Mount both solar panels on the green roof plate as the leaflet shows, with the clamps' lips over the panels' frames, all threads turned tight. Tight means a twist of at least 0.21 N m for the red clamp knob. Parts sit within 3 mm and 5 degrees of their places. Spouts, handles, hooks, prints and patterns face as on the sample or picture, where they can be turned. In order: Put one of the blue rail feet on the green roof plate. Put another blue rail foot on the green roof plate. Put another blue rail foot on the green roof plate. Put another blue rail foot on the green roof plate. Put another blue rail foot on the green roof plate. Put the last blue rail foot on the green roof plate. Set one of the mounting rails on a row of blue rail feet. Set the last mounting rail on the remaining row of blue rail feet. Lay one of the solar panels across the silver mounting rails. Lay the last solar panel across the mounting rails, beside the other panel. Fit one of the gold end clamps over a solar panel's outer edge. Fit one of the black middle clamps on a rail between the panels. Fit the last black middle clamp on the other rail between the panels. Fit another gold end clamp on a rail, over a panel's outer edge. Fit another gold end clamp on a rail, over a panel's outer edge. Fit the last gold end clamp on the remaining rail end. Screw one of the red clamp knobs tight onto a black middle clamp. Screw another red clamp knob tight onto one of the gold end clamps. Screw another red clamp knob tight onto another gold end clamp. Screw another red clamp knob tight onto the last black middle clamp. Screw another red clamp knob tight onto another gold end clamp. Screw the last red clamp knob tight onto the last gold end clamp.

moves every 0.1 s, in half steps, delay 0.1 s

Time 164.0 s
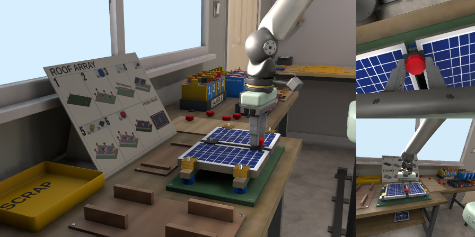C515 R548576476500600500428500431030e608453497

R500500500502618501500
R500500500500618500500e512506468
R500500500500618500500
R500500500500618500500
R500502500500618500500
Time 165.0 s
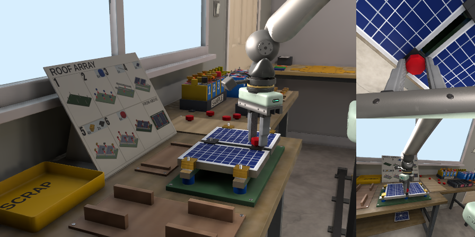C515 R548576476500600500456500590030e616458480

hold
R500500500500500500510
R500500500500500500508
hold
hold
R500500500500492500518
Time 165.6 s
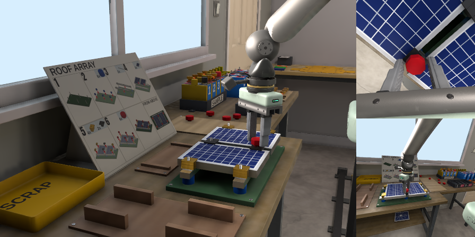C515 R548576476500600500456500590038e616458480

R500502500500450500500e489492522
R500500500500406500500
R500498500500386500500
R500500500500382500500
R500500500501382498500
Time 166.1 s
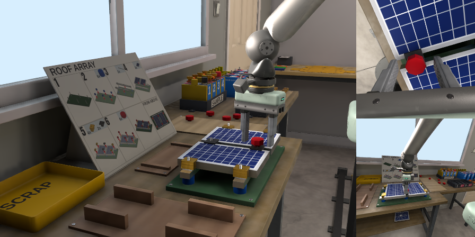C515 R548576476500600500408500540056e612455488

R500500500501382498500
R500500500500382500500
R500500500500382500500
R500500500500382500500e481494542
R500500500498382499500
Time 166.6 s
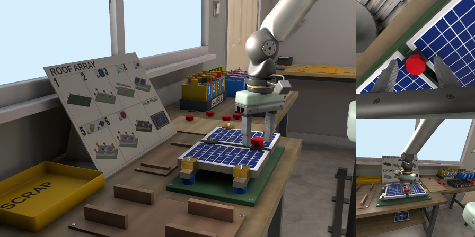C515 R548577476500600501432500426056e608453497

R499500502498382499500
R500500500500382500500
R501500498500382500500
R500500500500382500500
R500500500500382500500
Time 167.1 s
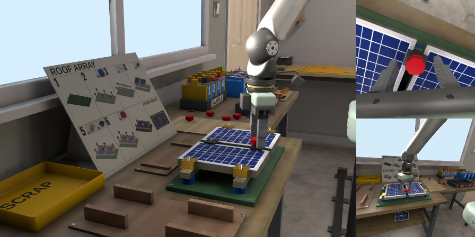C515 R548576476500600500527500404056e603453507

R500500500500382500500
R500500500500382500500
R500500500500382500500
R500500500502382501500
R500500500500382500500e482510538
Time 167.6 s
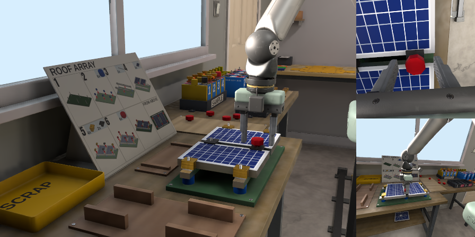C515 R548576476500600500600500494056e599454515

R500500500500382500500
R499500502500384500500
R502500501500384500500
R500500500500382500500
R500502500500382500500e476520543
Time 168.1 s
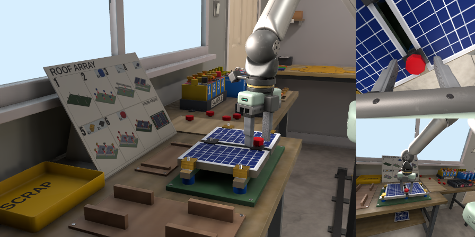C515 R548576476500600500559500581056e594457526

R500502500500382500500
R500500500500382500500
R500500500500390500460
R500500500500432500460
R500500500500478500460
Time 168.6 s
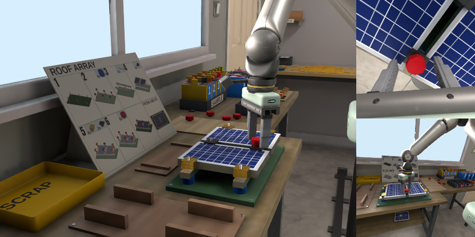C515 R548577476500600500459500591040e588462535

R500500500500498500469
R500500500500508500500
R500500500500550500500
R500500500500596500500
R500500500500616500500
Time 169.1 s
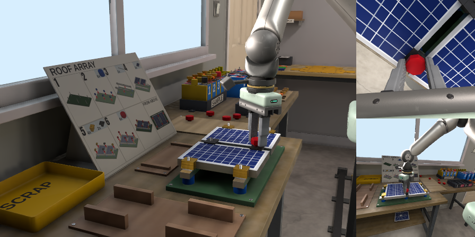C515 R548577476500600500480500598030e590460532

R500500500500618500500
R500500500500618500500
R500500500500618500500
R500500500500618500500e516488467
R500500500500618500500
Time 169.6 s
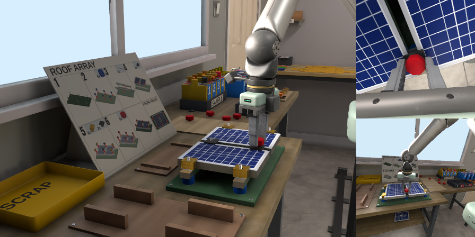C515 R548577476500600500586500552030e596456521

R500500500500618500500
R500500500500618500500
R500500500502618501500
R500500500502618501500
R500500500500618500500
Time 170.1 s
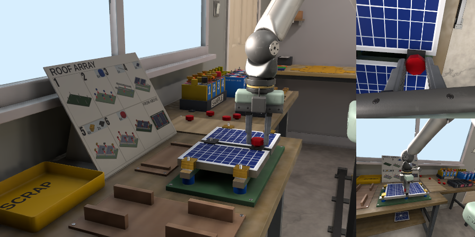C515 R548577476500600500589500455030e601453511

R500500500500618500500
R500500500500618500500e513498471
R500500500500618500500
R500500500500618500500
R500500500500618500500
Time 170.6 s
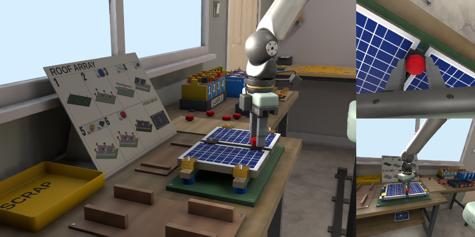C515 R548577476500600500498500400030e605453502

R500500500500618500500
R500500500500618500500
R500500500500618500500
R500500500502618501500e514504469
R500500500502618501500
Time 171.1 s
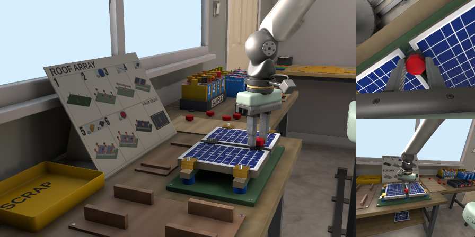C515 R548577476500600500409500458030e609454493

R500500500500618500500
R500500500500618500500
R500500500500618500500
R500500500500618500500
R500500500500610500500
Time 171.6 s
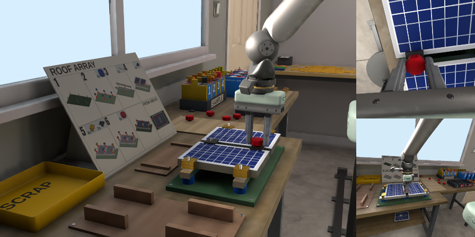C515 R548577476500600500423500564030e614457483

R500500500500568500500
R500500500500524500500
hold
hold
R500500500500500500510
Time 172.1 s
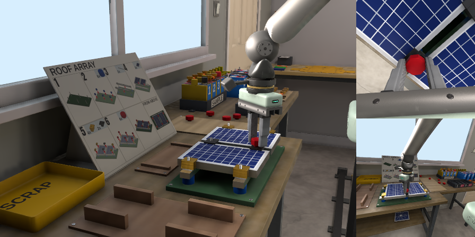C515 R548577476500600500456500590030e615458480

R500500500500500500508
R500500500500490500515
R500500500500448500500
R500500500500406500500
R500500500500386500500
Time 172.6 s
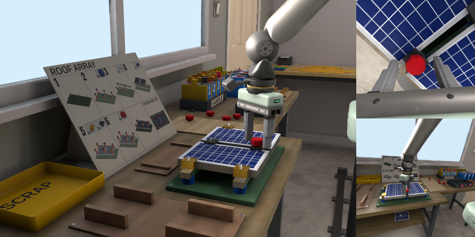C515 R548577476500600500434500575055e614457483

R500500500500382500500e482486545
R500500500500382500500
R500498500500382500500
R500500500500382500500
R500500500500382500500
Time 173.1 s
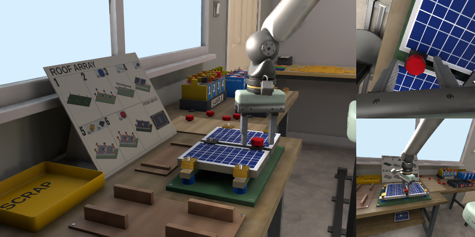C515 R548577476500600500404500473055e609454494

R500500500501382498500
R500500500501382498500
R500500500500382500500
R500500500500382500500
R500500500500382500500
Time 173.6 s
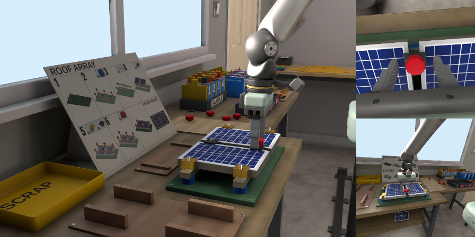C515 R548577476500600500482500402055e605453502

R500500500500382500500e481500542
R500500500500382500500
R499500502501382498500
R500500500501382498500
R500500500500384500500
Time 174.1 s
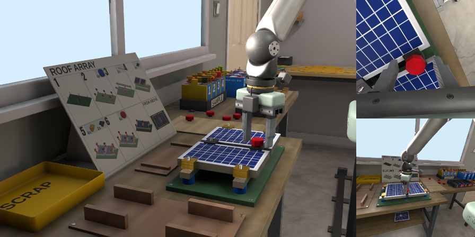C515 R548577476500600501581500442055e600454512

R500500500500384500500
R500500500500382500500
R500500500500382500500
R500500500500382500500
R500500500500382500500
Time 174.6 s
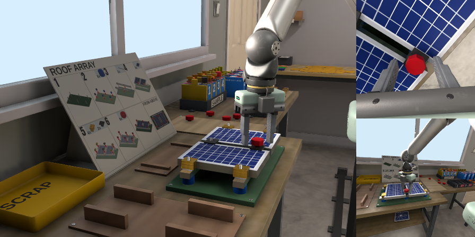C515 R548577476500600500588500547055e595456522

R500500500501382498500e478518544
R500502500501382498500
R500500500498382499500
R502500501498382499500
R500500500500390500460
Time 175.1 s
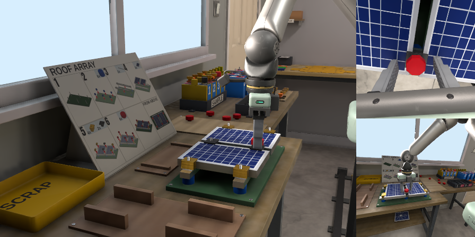C515 R548577476500600500495500600055e590461533

R498500499500432500460
R500500500500478500460
R500500500500498500490
R500500500500508500490
R500500500500550500490
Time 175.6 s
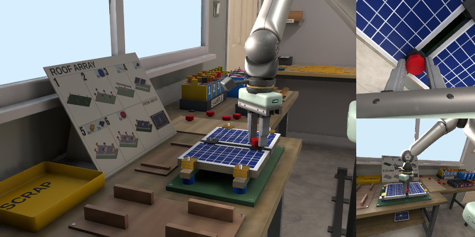C515 R548577476500600500456500590030e588463535

R500502500500596500500
R500502500500616500500
R500502500500618500500e519482466
R500502500500618500500
R500502500500618500500
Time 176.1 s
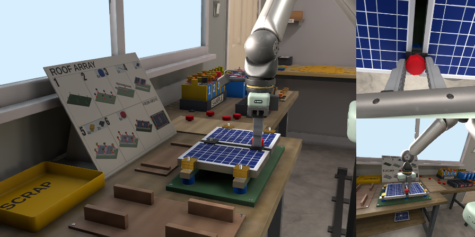C515 R548577476500600500545500589030e593458526

R500502500502618501500
R500502500502618501500
R500502500500618500500
R500502500500618500500
R500502500500618500500
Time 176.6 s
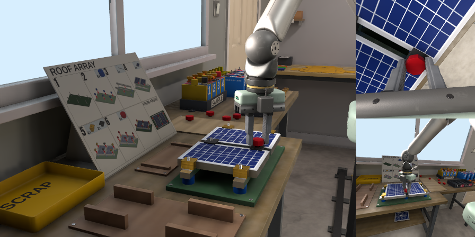C515 R548577476500600500600500498030e599454515

R500502500500618500500e514494469
R500502500500618500500
R500502500500618500500
R500502500500618500500
R500502500501618498500
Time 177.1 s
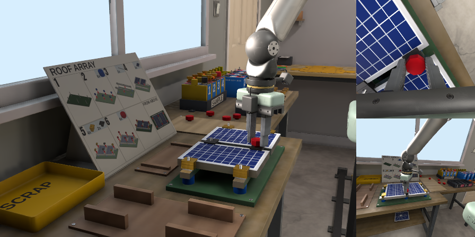C515 R548577476500600500542500409030e603453506

R500502500501618498500
R500500500500618500500
R500500500502618501500e513502471
R500502500502618501500
R500502500500618500500
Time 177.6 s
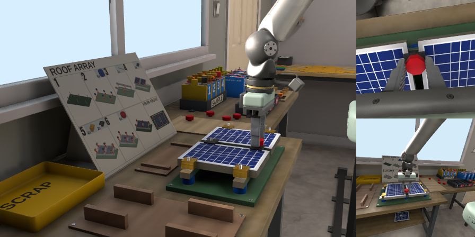C515 R548577476500600500436500423030e607453497

R500502500500618500500
R500502500500618500500
R500502500500618500500
R500502500500618500500
R500502500500618500500
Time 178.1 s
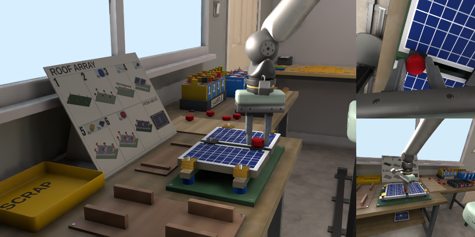C515 R548577476500600500403500524030e612455487

R500502500501618498500
R500502500501612498500
R500500500502572501500
hold
R500502500500506500500
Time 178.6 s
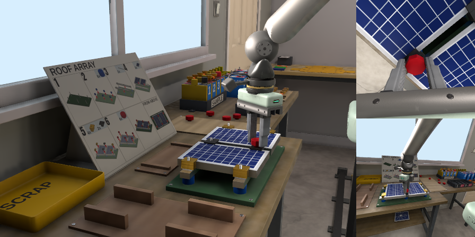C515 R548577476500600500454500589031e616458479

hold
R500502500500502500515
hold
hold
hold
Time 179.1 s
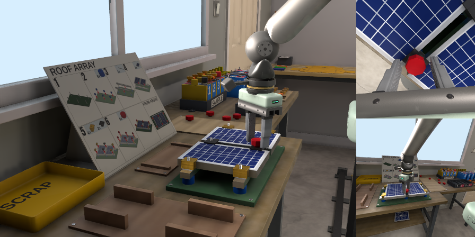C515 R548577476500600500456500590046e615458479

R500496500
R500486500
R502472501500498500500e510484516
R500454508500494500500
R500444521500486500500
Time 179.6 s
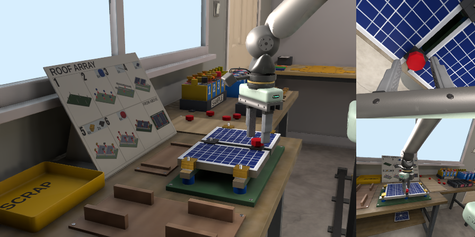C515 R548571477500600500454500589046e618455482

R499456550500466500500
R500478584500444500500
R496498610501426498500
R497510620501416498500
R497514625500412500500
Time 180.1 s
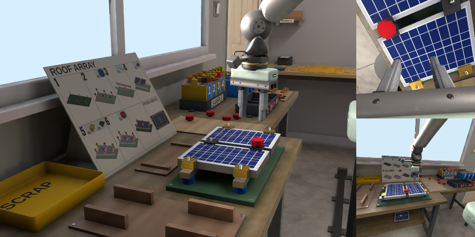C515 R547566500500600500414500551046e615448498

R499514627500412500500
R499514627500412500500
R497516627500412500500
R497516627500412500500
R497518625500412500500
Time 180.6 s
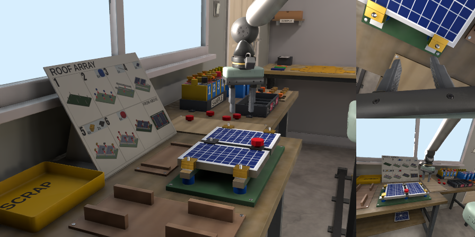C515 R545571538500600500407500463046e607448518

R499522625500412500500
R499522625502412501500
R497520627502414501500
R497522627500414500500
R497522627500412500500
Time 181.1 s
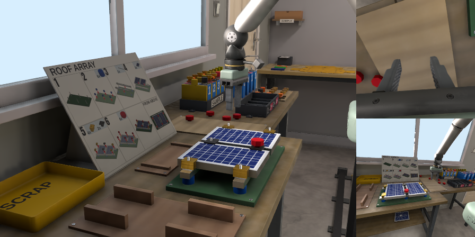C515 R544576569500600500456500410046e600453540

R498522623502414501500e492530594
R499526606502426501500
R499530585500442500500
R499530550500464500500
R499526523502482501500
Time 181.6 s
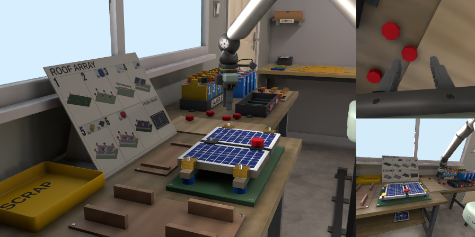C515 R543584595500600500516499401046e597461560

R500516506
hold
hold
hold
R498508499
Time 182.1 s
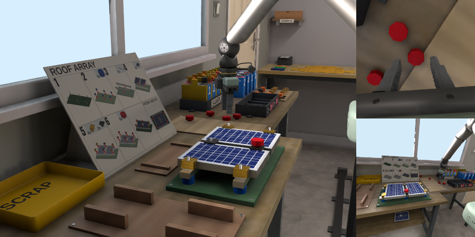C515 R543586596500600500519500402046e597462561

R500520500
R501530498
R501532498498500499500
R500524500
R499512502
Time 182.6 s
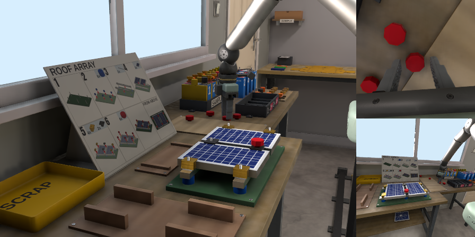C515 R543592596500600500519500402046e594466563

R500504500
hold
R500500500500500500460
R500500500500500500460
R500500500500500500468
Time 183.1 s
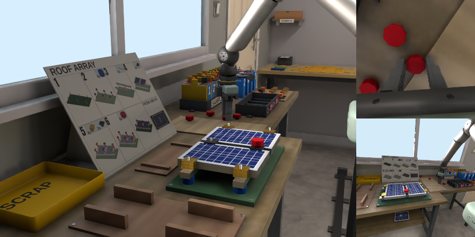C515 R543593596500600500519500402030e593466563

hold
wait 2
R501488498
R498474493500496500500
R492462472500480500500
R483458447500460500500
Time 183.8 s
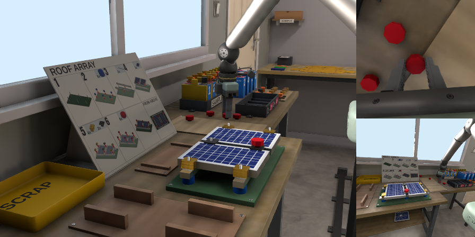C515 R543588593500600500525500403030e596463561

R476464415500438500500
R470474393500420500500
R465478381500412500500
R466480379500410500500
R464480380500410500500
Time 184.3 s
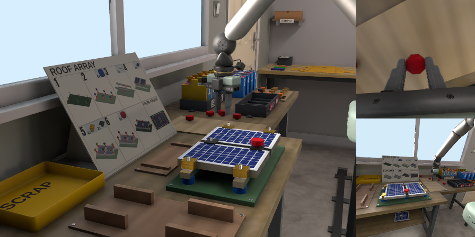C515 R535580564500600500584500445030e598457552

R464480380500410500500
R464480380500410500500
R466480379500410500500
R466482379498410499500
R464484380498410499500
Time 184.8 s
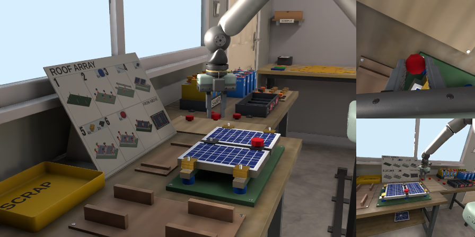C515 R526575531500600500596500528030e594458544

R464486380500410500500e470524482
R466488379500410500500
R466488379498410499500
R464490378498410501500
R464494378499410502500
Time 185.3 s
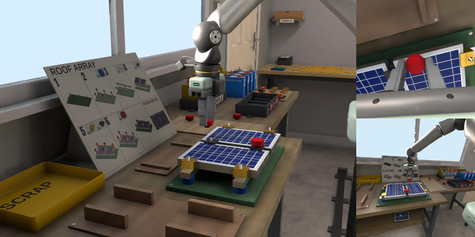C515 R517571497500600500540500591030e584467536

R464494378500410500500
R464496378500410500500
R465500381498410501500
R468502386498414501500
R470504399500424500500
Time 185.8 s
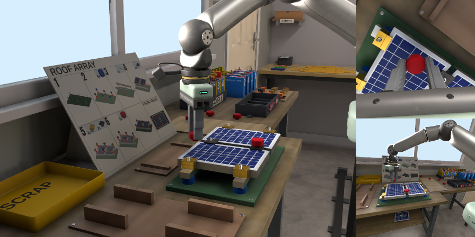C515 R508570464500600500458500591030e573483521

R479508427500446500500e479556454
R488512457499468502500e479550487
R494506486499486502500e486532506
R497502497
hold
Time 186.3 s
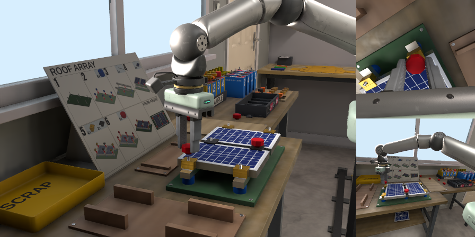C515 R505572453500600500434500575030e568494515

hold
R502504501
R502508501
R500514500
R500516500
R500512500
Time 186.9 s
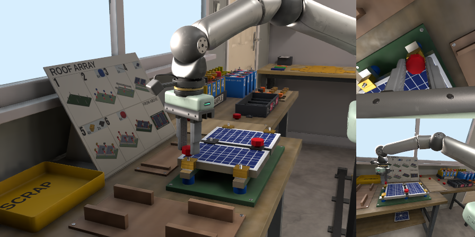C515 R505574453500600500434500575030e568495515

R500506500500508500500
R500502500500548500500
R500504500500592500500
R500504500500614500500
R500502500500618500500
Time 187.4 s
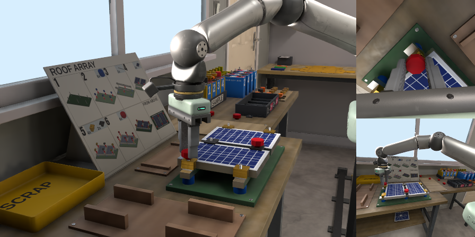C515 R505575453500600500475500597030e569493512

R500502500500618500500e506488487
R500502500500618500500
R500504500500618500500
R500504500500618500500
R500504500500618500500
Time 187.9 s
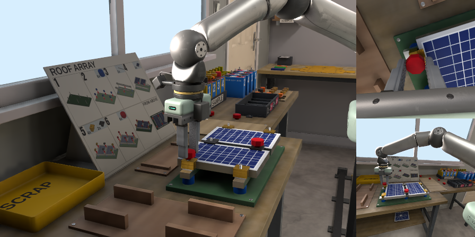C515 R505575453500600500576500565030e572489508

R500504500500618500500
R500504500500618500500
R500502500500618500500e509492484
R500502500500618500500
R500504500500618500500
